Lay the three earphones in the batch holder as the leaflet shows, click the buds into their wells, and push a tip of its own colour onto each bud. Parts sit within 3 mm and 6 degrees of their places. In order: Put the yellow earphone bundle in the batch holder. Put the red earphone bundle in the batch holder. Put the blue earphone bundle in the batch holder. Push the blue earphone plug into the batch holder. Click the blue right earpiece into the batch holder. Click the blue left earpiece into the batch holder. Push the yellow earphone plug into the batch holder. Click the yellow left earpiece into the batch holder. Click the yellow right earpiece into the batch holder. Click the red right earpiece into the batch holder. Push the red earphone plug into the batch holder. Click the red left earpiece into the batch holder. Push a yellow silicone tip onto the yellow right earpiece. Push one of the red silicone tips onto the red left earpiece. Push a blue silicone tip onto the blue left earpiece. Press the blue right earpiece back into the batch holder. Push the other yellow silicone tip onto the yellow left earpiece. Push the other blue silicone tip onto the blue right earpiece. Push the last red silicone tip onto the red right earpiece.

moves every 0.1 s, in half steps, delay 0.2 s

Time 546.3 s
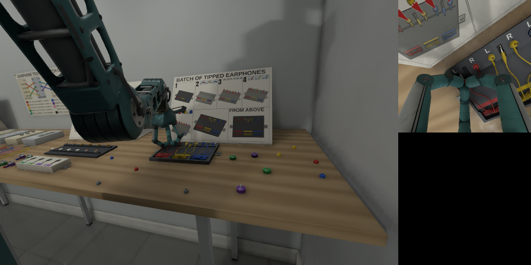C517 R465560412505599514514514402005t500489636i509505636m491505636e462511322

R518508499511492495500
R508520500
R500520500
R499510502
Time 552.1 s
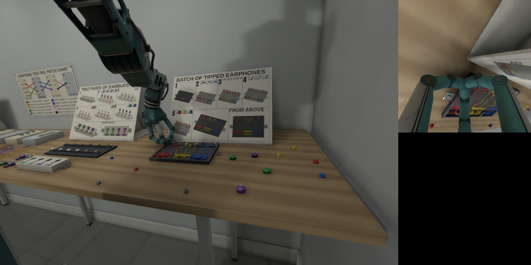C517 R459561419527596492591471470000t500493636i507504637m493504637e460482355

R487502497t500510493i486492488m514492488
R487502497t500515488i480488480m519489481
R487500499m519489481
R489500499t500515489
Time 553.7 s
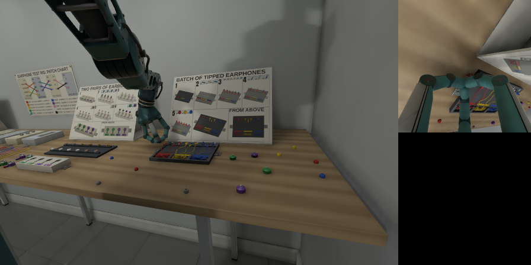C517 R454559418527596491591471470000t500492636i507504637m493504637e458484353

hold
R503484495504500515500t500500499i498499498m502499498
R506470490510500532500t500496499i502501498m498501498
R510472483512500540500t500490500i508504499m492505499
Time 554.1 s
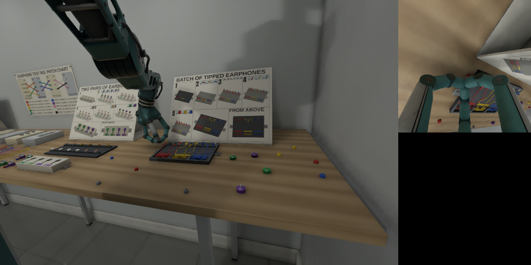C517 R454558418527596491591472470000t500492636i507504637m493504637e458484353

R510482481511500536500t500489501i510506500m490506500
R505492488508500523500
Rt500497500i504502500m496502501
hold
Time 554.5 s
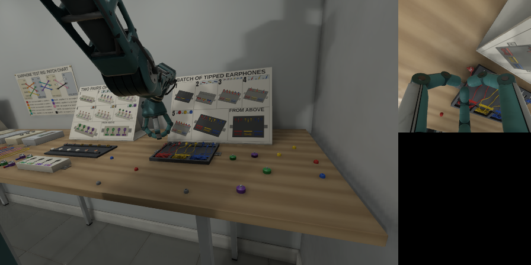C517 R455553415501600500595499469018t500482637i514508636m485508636e465494345

hold
Rt500501500m501500500
R501500498i499500500
hold
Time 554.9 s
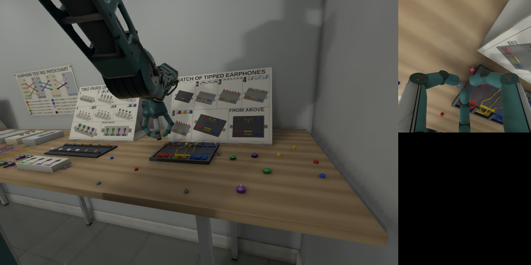C517 R455553415500600501595500469022t500481636i517510636m483510637e466495344

Rt500501500
hold
hold
Rm501500500
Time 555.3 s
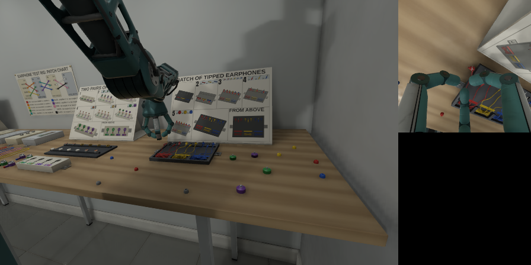C517 R455553415500600501595500469020t500482636i516509636m484509636e466495343

hold
hold
hold
hold
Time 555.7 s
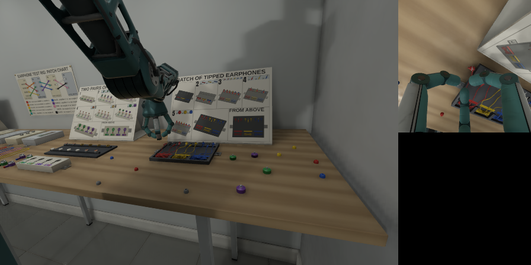C517 R455553415500600501595500469020t500482636i516509636m484509636e466495343

hold
hold
hold
R506506515508518483500
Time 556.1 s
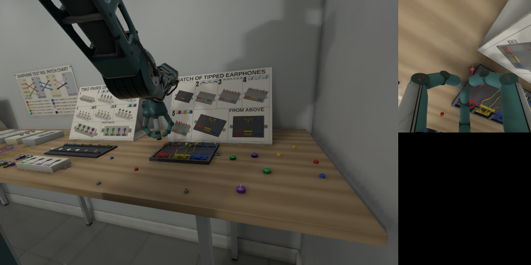C517 R455553415500600501595500469019t500482636i516509636m485509636e466495343

R511516528519534468500t500503499i496498498m504498498
R506530525521536468500t500502500i498499500m502499500
R503538514518526475500t500503499i496498498m504498498
R501538506513514484500t500506496i493496495m508496495
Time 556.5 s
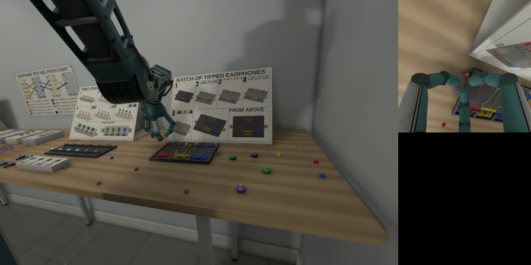C517 R457556419514599507589491454016t500484636i514508635m486508636e463497341

R500530502t500500501i500500501m499500501
R500516500t500498502
R500506500
Ri502501502m495503505
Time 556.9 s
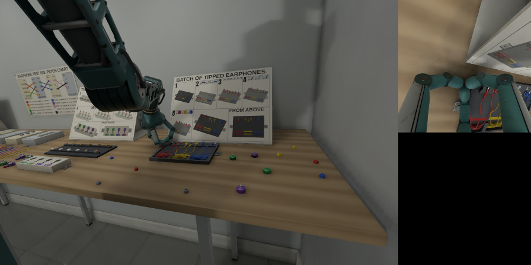C517 R457562420524596512583486446007t500487635i511506634m491505632e460500338

Rm494503505
Rm494503505
Rm494504506
hold
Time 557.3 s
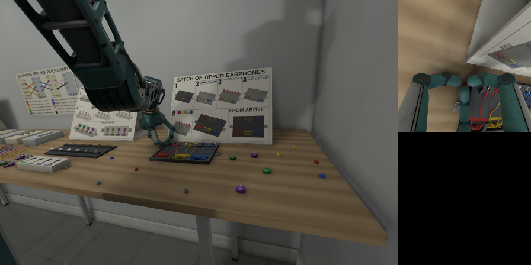C517 R457562420524596513583486446013t500484637i513508637m488507634e459500338

Rm494504507
Rt500503500i497498500m497501505
Rt500505500i496498500m501499503
Rm502499502
Rt500501499i499499499m499501502
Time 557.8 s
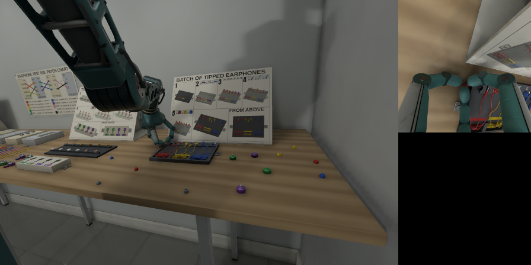C517 R457562420524596513583486446011t500486637i512507637m488507634e459500338

Rt500501498i496498497m501500500
Rt500502498i495497496m502499500
Rm502499500
hold
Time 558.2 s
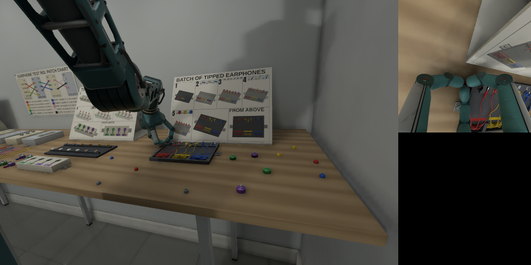C517 R457562420524596513583486446007t500489636i511506637m490506634e459500338

Ri496498498
Rt500501500
Rm501500501
Ri497498499
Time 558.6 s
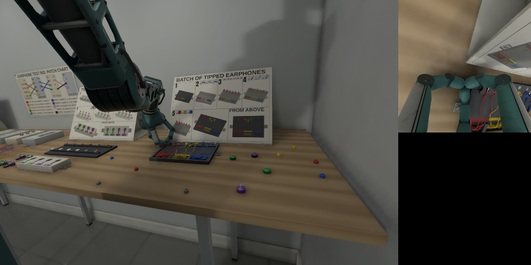C517 R458562421524596513583486446003t500491635i508505635m491505633e460500338

hold
Rt500498502i501501502m499500503
Rm499501504
R499496496497504505500t500492501i508505502m492505505
R500478494496508509500t500487501i515509502m485509505
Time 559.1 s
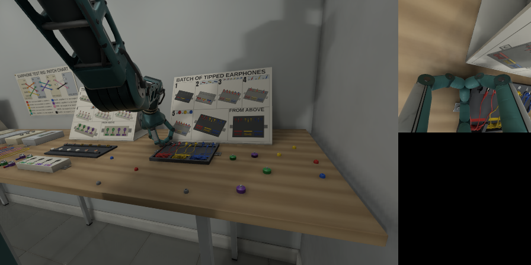C517 R458562421524596513583486446002t500491635i508505635m492505633e460500338

R502464491494516516500i512507501m483510504
R502464485490530527500t500493500i506503500m492505500
R503470481490536534500m499500499
R503476481489530530500m503498498
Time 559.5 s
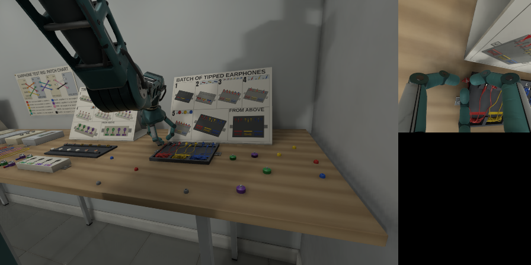C517 R457557419517598508579491439031t500478637i521512637m478513638e462501338

R500484485490520519500
hold
hold
R500500500
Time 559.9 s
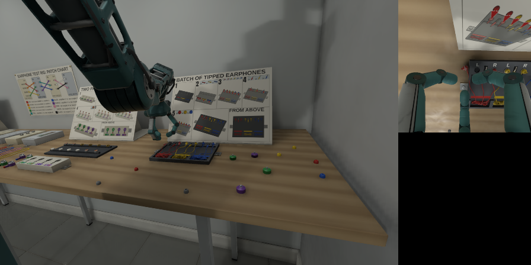C517 R457553415500600500567500426031t500476636i521512637m479512637e464501337

hold
hold
R517504510495480479500t500499500m499500500
R530510519487460458500
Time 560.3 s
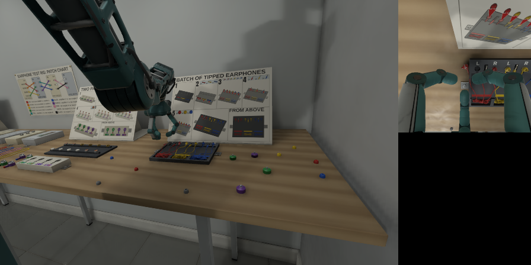C517 R457553415499600499566500425031t500476636i521512637m480512636e464501337

R533514525481454451500
R530516519480458456500
R522520513488472470500
R512526505495488487500
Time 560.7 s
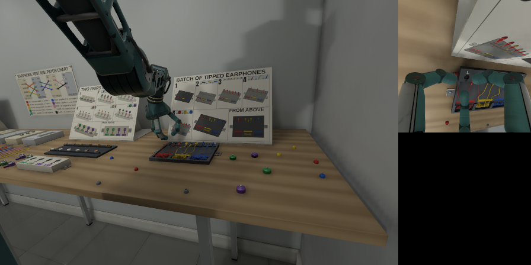C517 R464555419527596492580473446032t500475636i521512637m479512636e462493346

R506524500
R502514500
R500508500
hold
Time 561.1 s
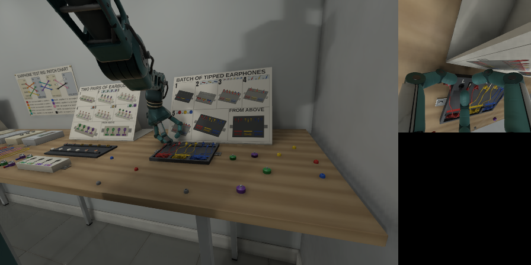C517 R466559420537592491581463454032t500476636i521512637m479512636e460486352

hold
hold
hold
R499500496
R499500494
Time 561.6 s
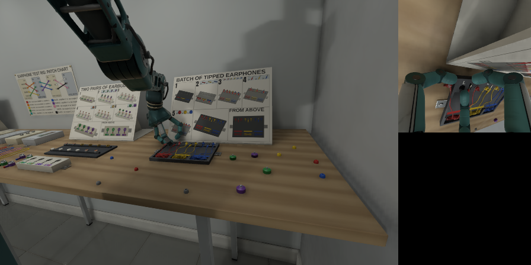C517 R466560420537593491581464454032t500475636i521512637m479512636e460486352

R496500493
R497500495
R494500493
R492500494
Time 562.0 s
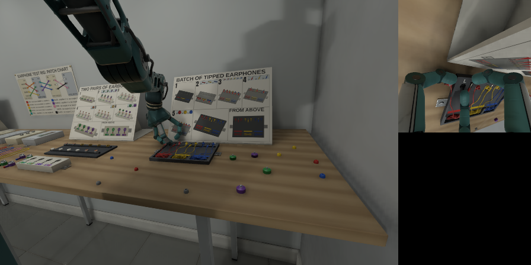C517 R466560419537593492581464454032t500475636i521512637m479512636e460487351

R490500494
R489500497
R486500495
R486500493
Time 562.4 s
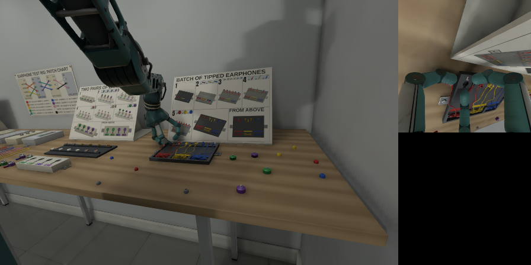C517 R464560418537593491581464454032t500475636i521512637m479512636e459489349

R486500493
R486500495
R486500495
R487500497
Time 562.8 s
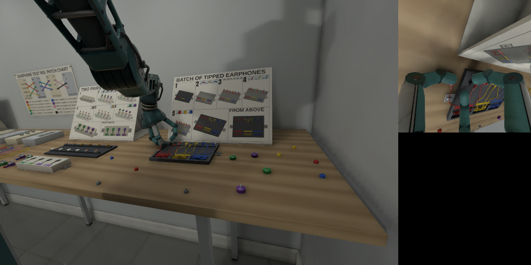C517 R461560417537593491581464454032t500475636i521512637m479512636e458490348

R491500498
R493498498
R498494500
R500488502
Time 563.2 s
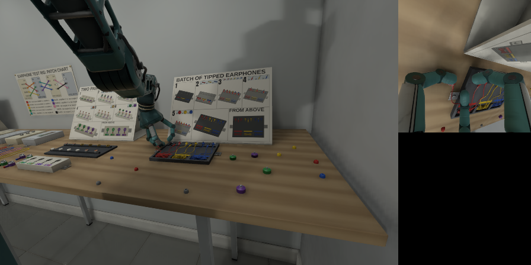C517 R459560416537593491581464454032t500475636i521512637m479512636e456491348

R500482502
R500480500
R500486500
hold
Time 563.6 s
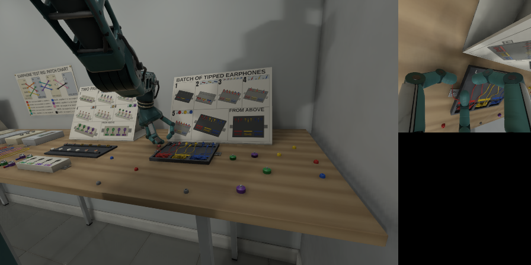C517 R458558416537593492581464454032t500475636i521512637m479512636e456491348

hold
hold
hold
R496488493503500514500t500505500i495497500m504498500
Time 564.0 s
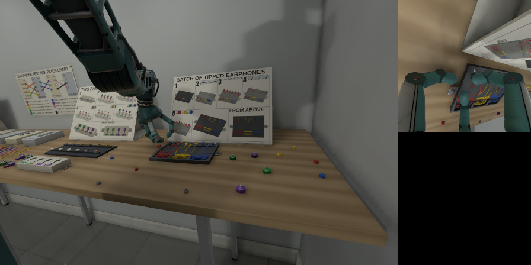C517 R459557416537593491581464454032t500475636i521512637m479512636e456491348

R492480486507500529500
R493482479510500539500t500505500m504498500
R495490481509500541500t500499500i499499499m501500500
R494496483508500537500t500501499i496498498m503498498
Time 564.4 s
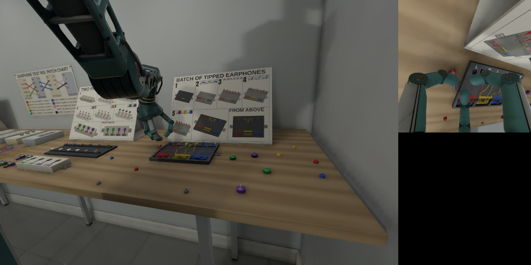C517 R457554415524597495585476453024t500480636i517510637m482510636e459495344

R493500487505500528500t500501500i499500500m502499500
R494500491502500516500t500501499i499499499m502499499
Rt500503499i496498498m504498498
Rt500501500i499500500m501500500
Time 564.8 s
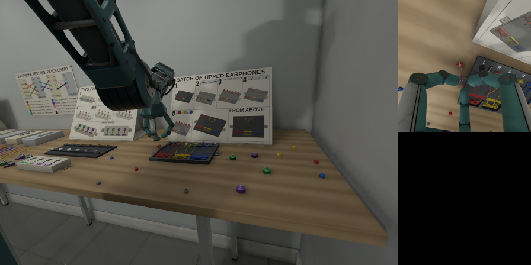C517 R455553412501600500588499452019t500481636i515508636m484509636e464500338

Rt500502499i498499499m502499499
Rt500500501i503502502m498501502
hold
hold
R495506514504522484500
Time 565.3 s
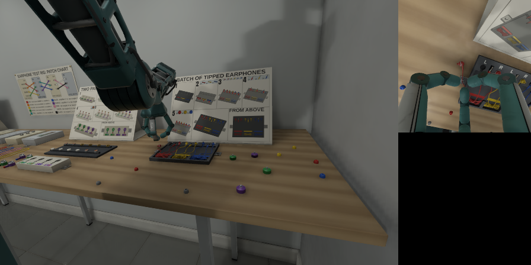C517 R455553411500600500588500452017t500482636i514508636m486508636e465501337

R490512525507546469500
R486518526511556462500
R488526524513554464500
R491534515512534476500
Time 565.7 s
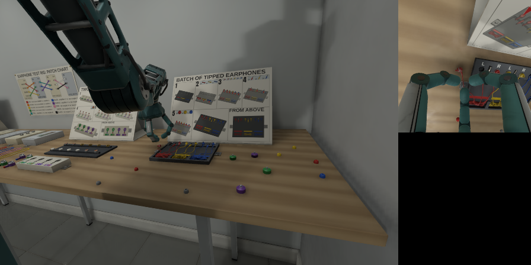C517 R454555415513599501576490435019t500482636i516509637m485509636e461501337

R498536507
R502530501
R502520501
hold
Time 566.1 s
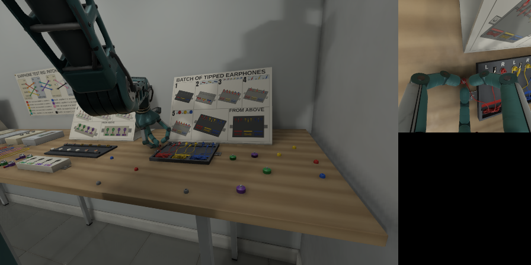C517 R453562417528596503560485421019t500482636i516509637m485509636e455501336

R498504500
hold
hold
Rt500499501
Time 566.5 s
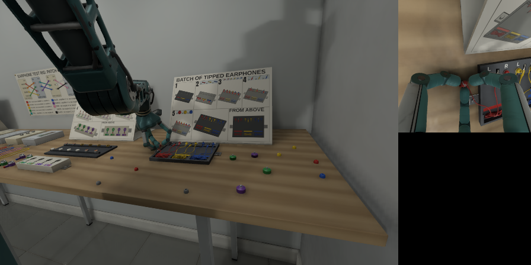C517 R453563418527596503560486421018t500483636i516509637m485509636e455501336

hold
Rt500502501i497499500m502499501
Rt500504501i496497500m504498501
hold
Rt500504500i495497500m504498500
Rt500504500i495497500m504498500
Rt500502500i500500499m499500500
